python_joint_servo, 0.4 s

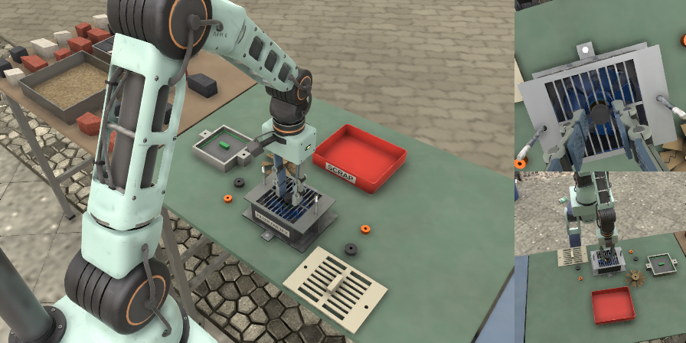R joints -8 24 -2 113 1 43 5, 466 52 83, -1 0 -100, 0 100 0, 33. Torso joints 327. Base. Camera -88 -404 812, 52 52 -68, 67 -74 -6
arm.servo_j([-0.148, 0.421, -0.036, 1.973, 0.025, 0.757, 0.095])
arm.gripper.move(0.033)
torso.move(0.327)
base.move(0.000, 0.000, 0.000)

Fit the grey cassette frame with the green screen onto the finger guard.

arm.servo_j([-0.206, 0.307, -0.095, 1.913, 0.036, 0.926, 0.352])
arm.gripper.move(0.076)
